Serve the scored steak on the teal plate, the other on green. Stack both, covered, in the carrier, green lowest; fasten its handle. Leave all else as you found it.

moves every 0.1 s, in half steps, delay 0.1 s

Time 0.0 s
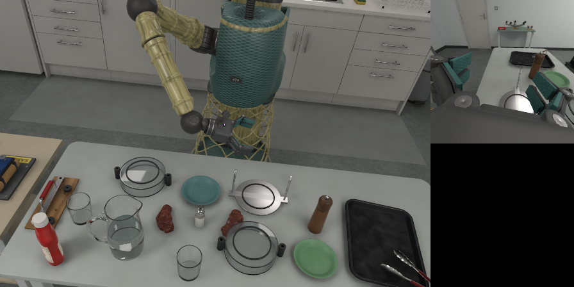C540 R544709503598521495489528405112e436627588

hold
R500494500
R500484500e500484500
R500468502e500468500
R502454501e500456502
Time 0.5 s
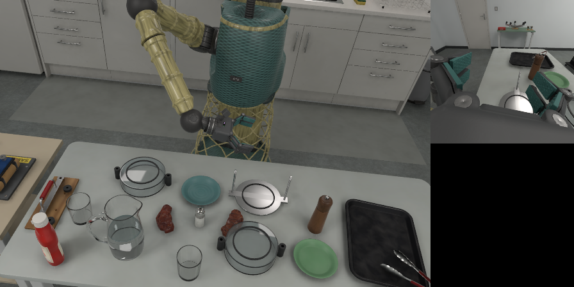C540 R544706503598521495489528405112e436625588

R502450500e501454504
R500456500e500458502
R500462500e500462500
R500462500e500462500
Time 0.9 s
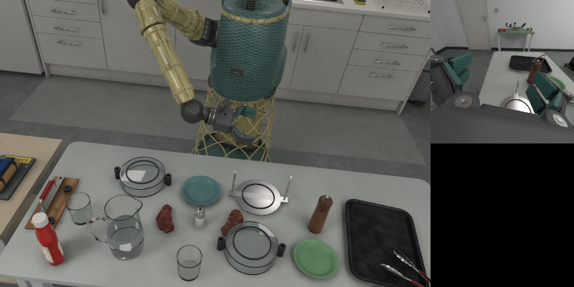C540 R544696503598521495489528405112e436616589

R502462500e500462500
R502462501e500462500
R500462500e500462500
R500468500e500466498
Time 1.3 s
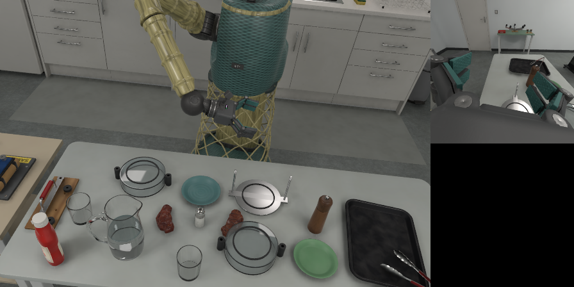C540 R545687503598521495489528405112e436607589

R500480500e499474494
hold
hold
hold
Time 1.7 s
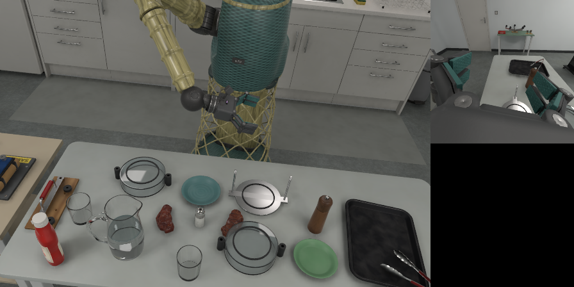C540 R544684503598521495489528405112e436602588

hold
hold
B501500503
B503500513
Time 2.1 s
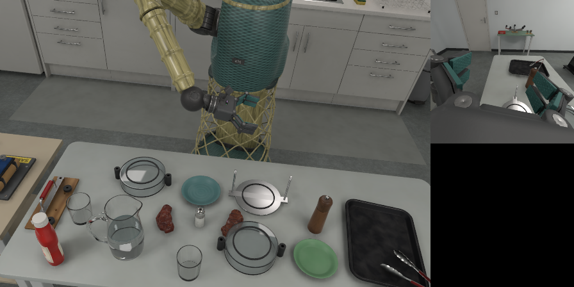C540 R544684503598521495490528405112e436602588

B507500529
R506502499 B510500544
B513501555
R506500501 B515501564
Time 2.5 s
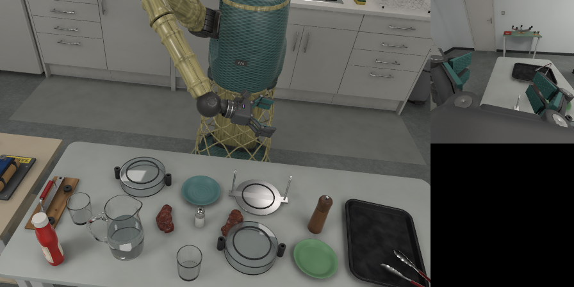C540 R562684500598521505499528404112e443602576

B516501567
B517501567
B516501564
B513501557
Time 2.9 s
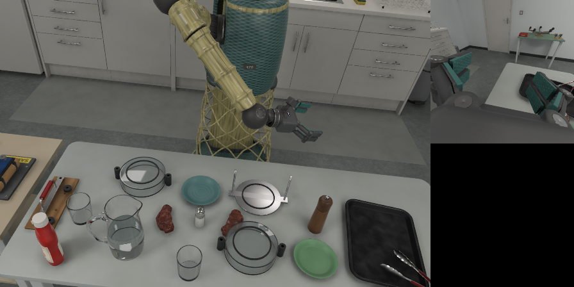C540 R599684499594521525519528406112e466602550

B511501545
B508500531
R496498499 B504500515
R494498499
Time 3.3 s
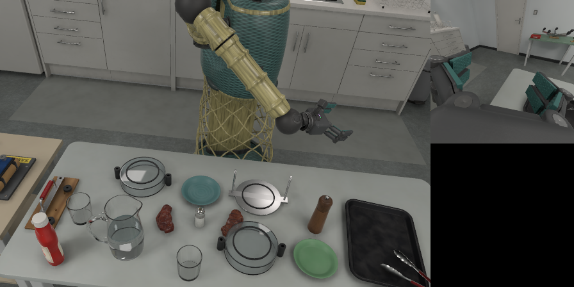C540 R621684502591521537530528409112e485602534

hold
hold
hold
R490512474500502500500
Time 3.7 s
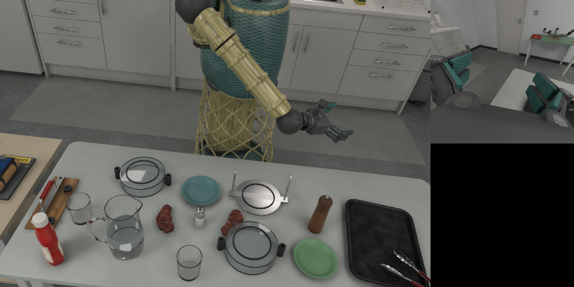C540 R620684502591521537530528409112e486602533

R475522446499506502500
R459536424494522510500
R449544418490538517500
R445540425489550521500
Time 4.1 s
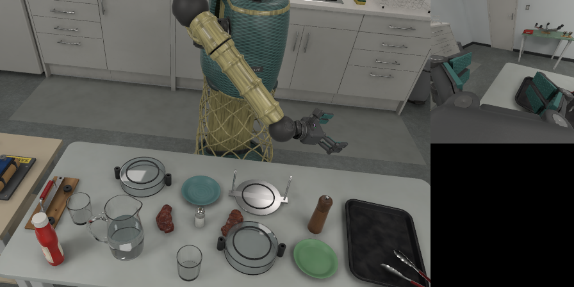C540 R613690489593526525518527405112e483604533

R445540433489556523460
R442540440492556527460
R440540447494554528460
R452532462497544523500e444516505
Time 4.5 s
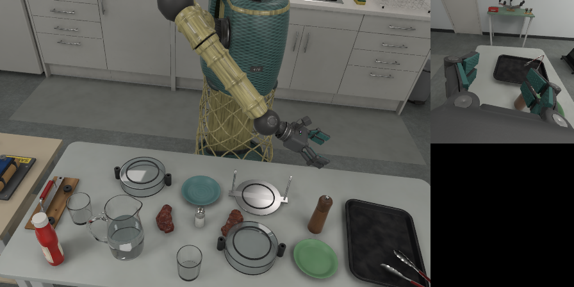C540 R600699474589543486475520405083e471602536

R463524476500532516500e439540494
R474520486503522514500e418580483
R470520487503520514500e408608477
R464518480501524512500e426594485
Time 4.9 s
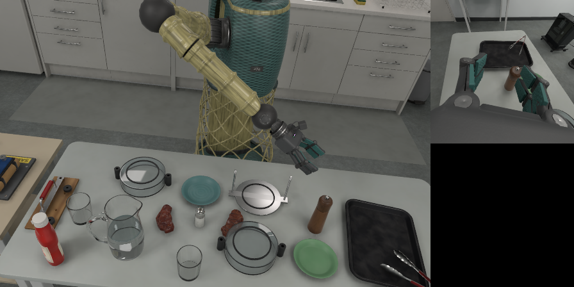C540 R593705469577554468452516414070e456612535

R447526470504540517500e449568492
R428540466510554524500e472538496
R414548467512562526500e495514497
R409556473517564527500e515496494
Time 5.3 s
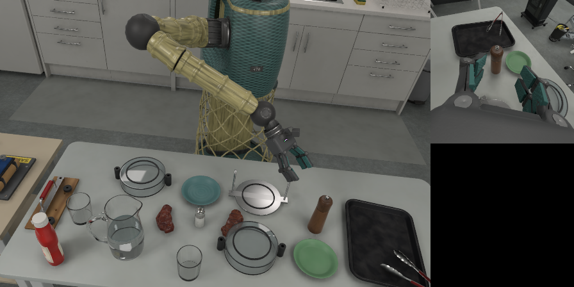C540 R579712463554567449425511435070e445627533

R404560478525568525500e527484493
R400562485530570522500e531486492
R398568494533570517500e526498490
R401570499534570512500e519510487
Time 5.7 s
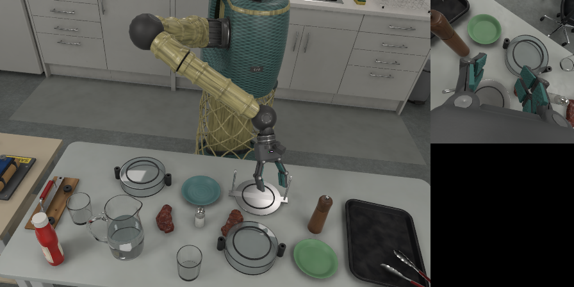C540 R557726459514583446402505482070e448626532

R420564503527554508500
R447548503517534504500
R474526502509518502500
R492508502
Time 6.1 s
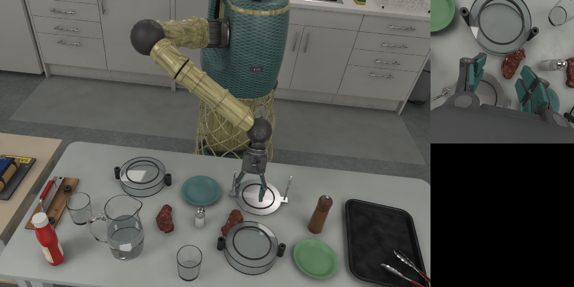C540 R541738459494591460402501518070e449630530

R500500502502500501500
hold
hold
hold
hold
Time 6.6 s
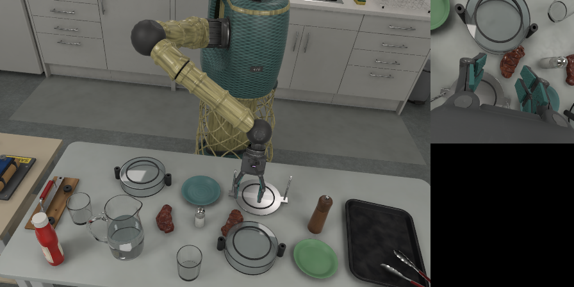C540 R541738459493592461402500518070e450630529

hold
R502498500
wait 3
R484518502500504500500
R467538502502508500500
R467546500502508500500
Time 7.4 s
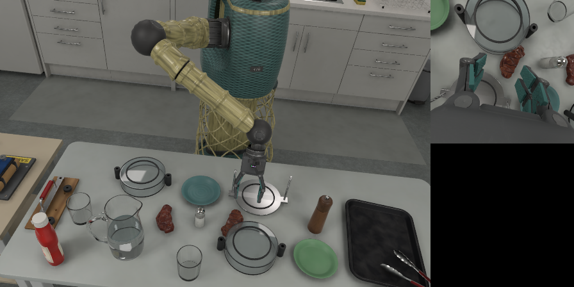C540 R540740459492592461402500520070e449630529

R479542497502506500500
R491524498
R500506500
hold
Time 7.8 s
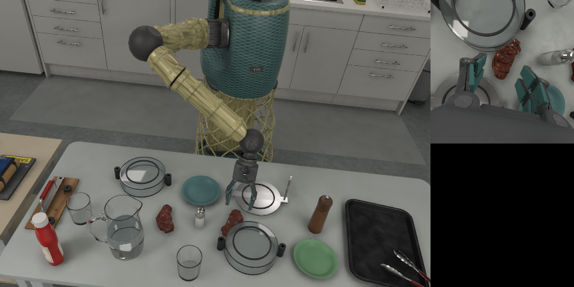C540 R535748459491593463403500524070e447635529

hold
R499510496512500497497
R498522492521500495500
R497530488527500493500
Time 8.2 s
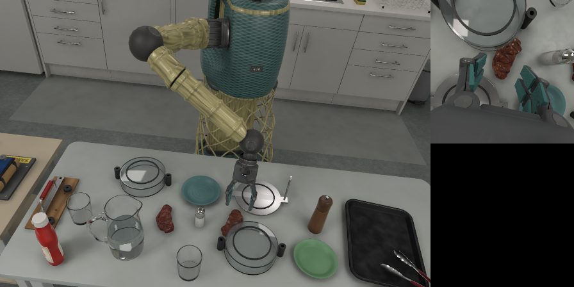C540 R535749459492594466403500524069e448636528

R497534488532500494500
R498536490531498492500
R500538492527498493500
R499544494517500496500
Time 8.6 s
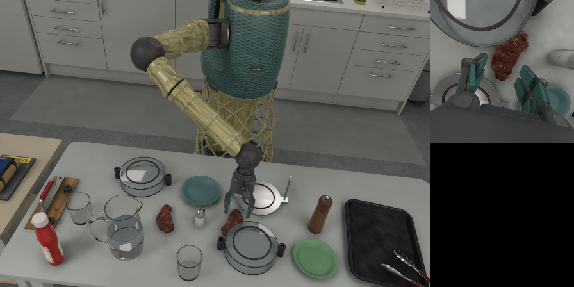C540 R534756456497599488403500523067e449644526

R501546498508500498500
R500536500
R500522500
R500512502
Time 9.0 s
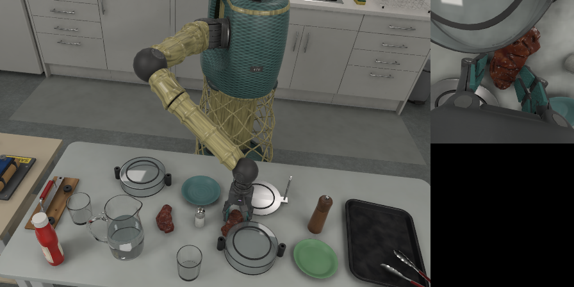C540 R534766455499600497403500523067e451652523

hold
hold
R500496502
R500488502500500500490
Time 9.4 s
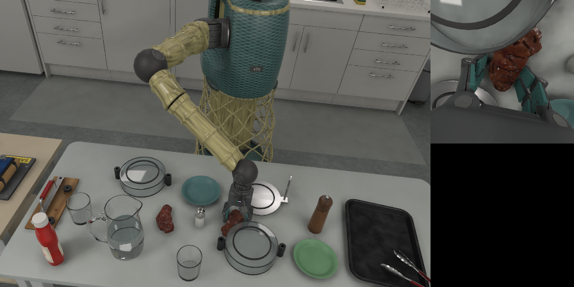C540 R534767455499600497403500523067e451652523

R500488500500500500483
hold
R500498500
R500496500
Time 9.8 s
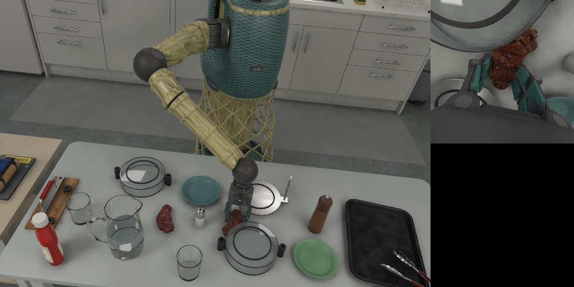C540 R534765455499600497403500523052e451651523

R499484504500500500496
R498468509
R498454509
R498448507
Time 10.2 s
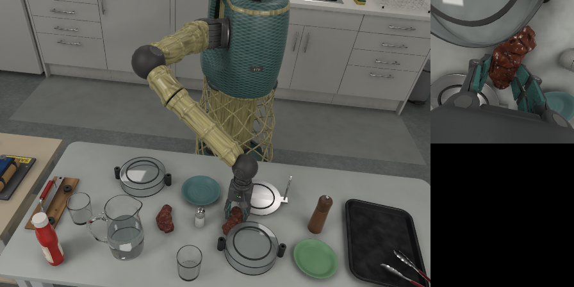C540 R533760457499600497403500523051e449649524

R497454505
R499462502
R499480502
hold
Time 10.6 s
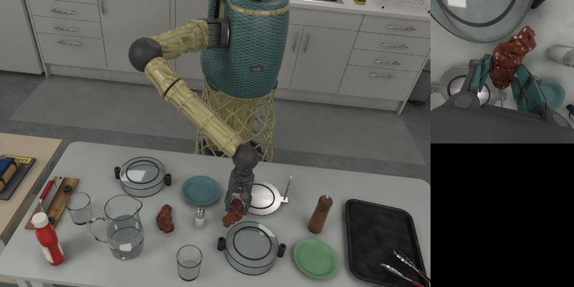C540 R533751457499600497403500523051e447644526

hold
R502498500
hold
hold
hold
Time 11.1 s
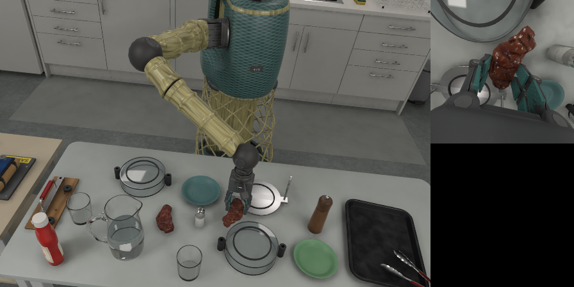C540 R533751457499600497403500523051e447644526

R497476503498504500500
R492450510498512500500e479476515
R478430528500530500500
R459430545500550500500
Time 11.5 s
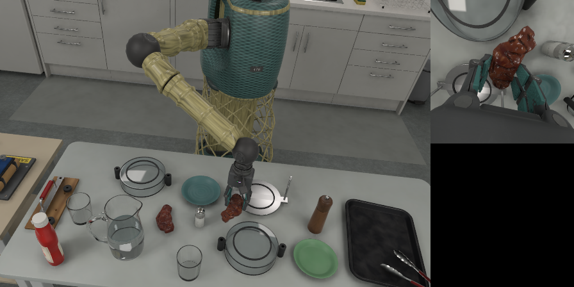C540 R531744459499600497405500530051e445641528

R441446562500564500500
R432470576502570500500
R429498579502572500500
R430522577502570500500
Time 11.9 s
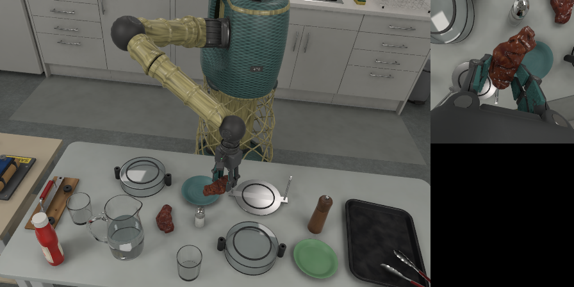C540 R518734473498600497430501572051e431631539

R439548564502566500500e443514536
R454564548502556500500e462524520
R474562529502534501500e484522504
R491546513500514502500
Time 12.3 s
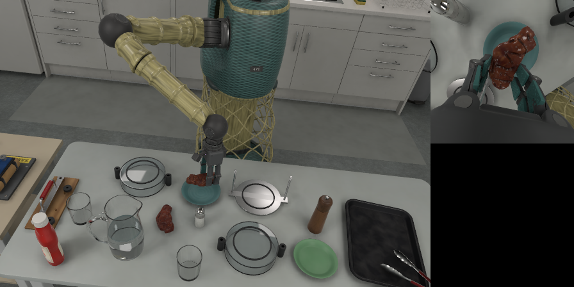C540 R506745486498600499469501595051e419633547

R499524504
R500506502500502500500
hold
hold
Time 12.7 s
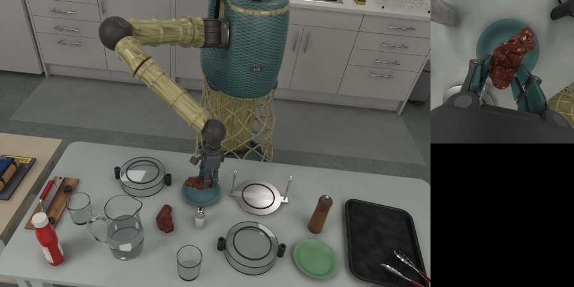C540 R506750487497600499473501596051e419636546

R502518501
R502538501
R502546500
R502542500
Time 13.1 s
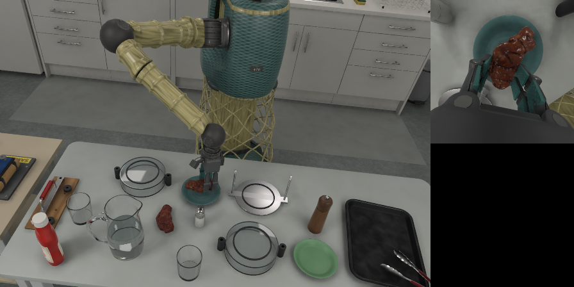C540 R506756487497600499473500596051e420637545

R500534502
R500524502
R500512502
hold
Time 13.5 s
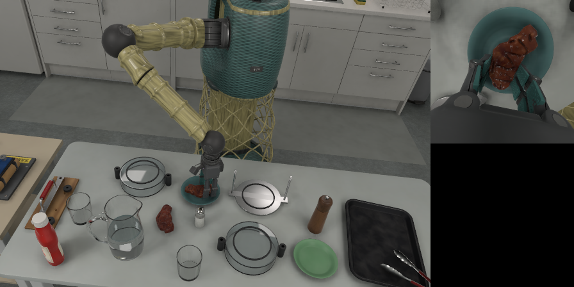C540 R506763487497600499473500596051e422641542

hold
R500502500500500500514
hold
hold
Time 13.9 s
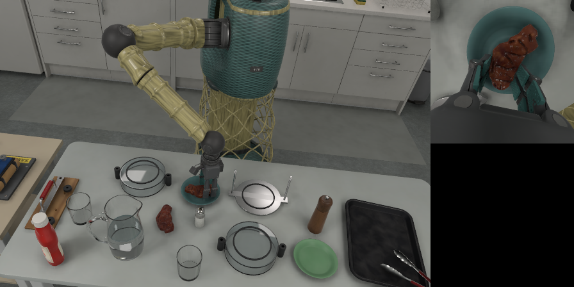C540 R506763487497600498473501596057e422641542

hold
R502490500
R502466500
R498442499498496500500
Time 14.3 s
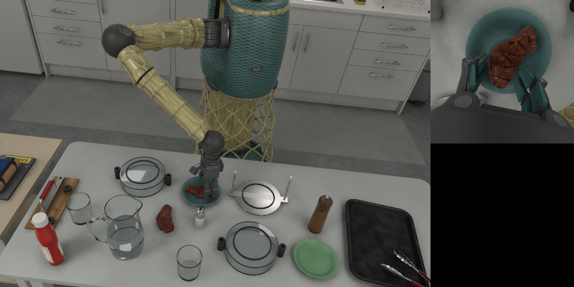C540 R506761487497600499473501596065e421641542

R490424494496488501500
R475420481488472501500e460478540
R449426459474442502500
R426440442464420505511
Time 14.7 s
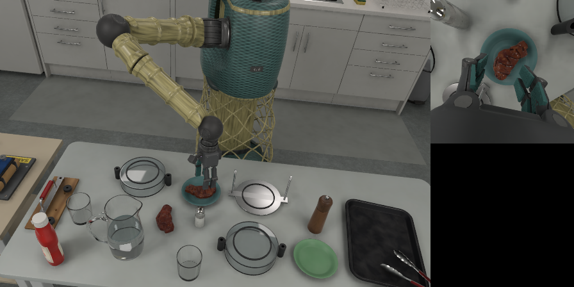C540 R502745484498600490457508590065e416635549

R414456432459412510500
R413474429455412519500
R412488425453416526500
R416502426452422532500
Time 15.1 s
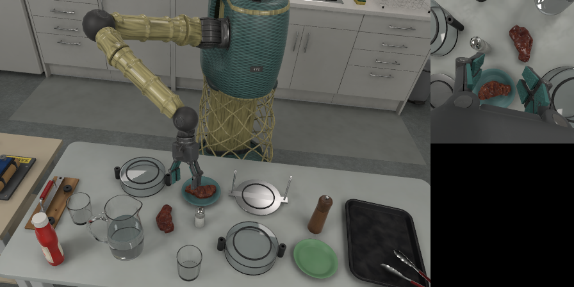C540 R483737468504592460410521538076e400638565

R425526428455430536500
R444542438462444530500
R470550460478468518500
R489542480490488509500
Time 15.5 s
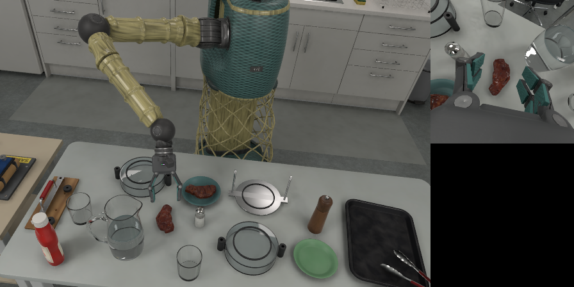C540 R468743454509578438401502488076e392645572

R500522492
R502504500498500500500
hold
hold
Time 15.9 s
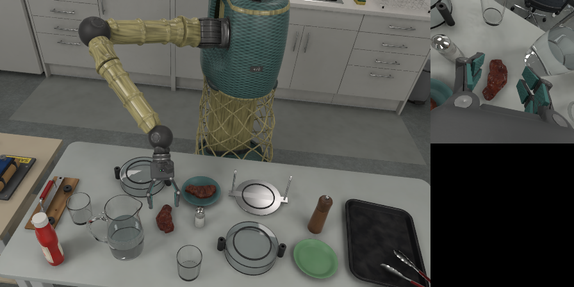C540 R467747453509577436401500485076e393647571

R502520493500502500497
R505538486
R506548484500502500500
R502548489
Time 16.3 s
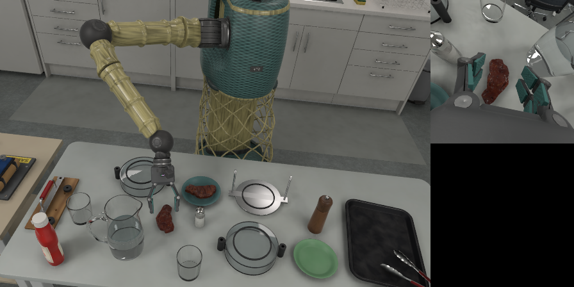C540 R467753451509577436401500486073e395648568

R499544496
R500538498
R502530500
R502522501
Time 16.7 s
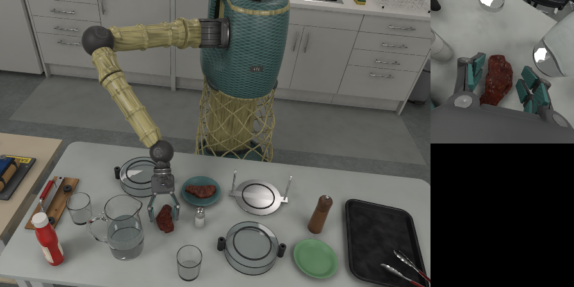C540 R467763449508577436401500487073e397652563

hold
R500504502
hold
hold
R500498502
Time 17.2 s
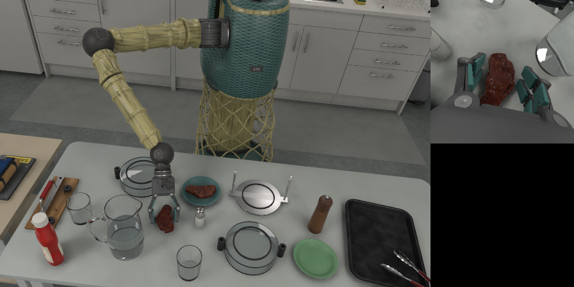C540 R467764449509576436401500487074e397654563

R500494502500500500490
R500492500500500500476
hold
hold
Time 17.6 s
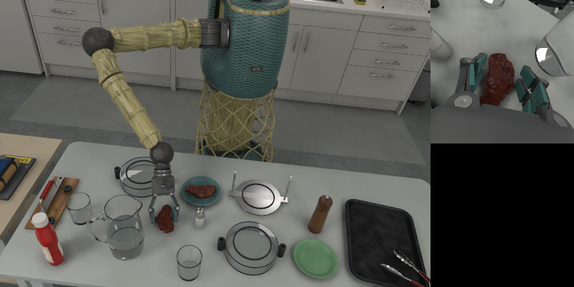C540 R467763449509576436401500487060e397653563

R500496502
R500476502
R502456500
R502446500
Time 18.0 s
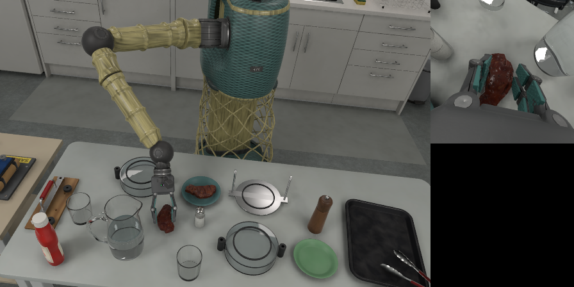C540 R467761450509577436401500487052e397652564

R500452502e493484514
R500470502e494494510
hold
hold
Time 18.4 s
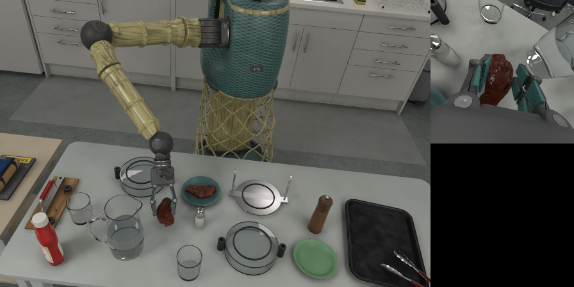C540 R467752450509577436401500487051e395649567

R502500500
R502494500
R506472501
R516446498
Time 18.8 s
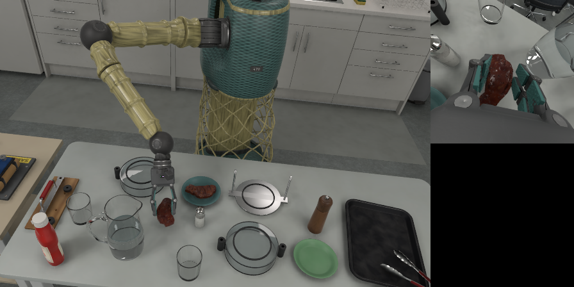C540 R467752449509577436401500487051e395648567

R543426490500494500500
R568420483500486500500
R591430478500478500500
R603444475500470500500
